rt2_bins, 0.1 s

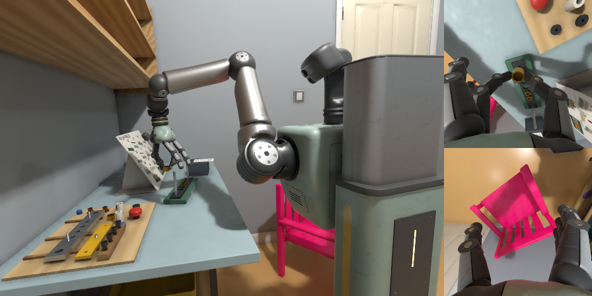R 485 -430 134, 0 0 -100, 0 100 0, 126, tips 0 -75 145, 23 74 147, 0 74 147, -23 74 147. L 348 485 159, -5 -4 -100, 67 74 -6, 18, tips 0 19 145, 23 -86 141, 0 -17 147, -23 -87 140. Base. Camera -491 492 338, 95 -26 -15, -27 -96 -6

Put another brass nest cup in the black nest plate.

0 128 128 128 128 128 128 0 128 128 128 128 128 128 128 128 128 128 128 128 144 120 126 128 128 141 248 128 128 128 128 128 128 128 128 128 128 128 128 128 128 128
